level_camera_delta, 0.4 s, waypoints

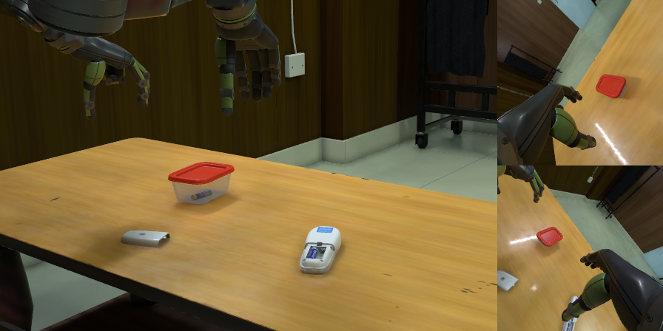R -21 211 1162, 0 100 -1, 26 1 96, 96, tips 15 -12 123, 21 106 124, 4 106 125, -13 107 122, -28 104 102. L -237 252 1377, 0 97 26, -86 13 -50, 81, tips 15 1 125, 23 -94 126, 6 -98 125, -10 -40 66, -21 -39 59. Camera 430, -1 26 97, 100 3 0

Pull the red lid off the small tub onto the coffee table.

R471530573501450501500 L533533481530538504502t500502500i500498500m500501500r500500501l501500500
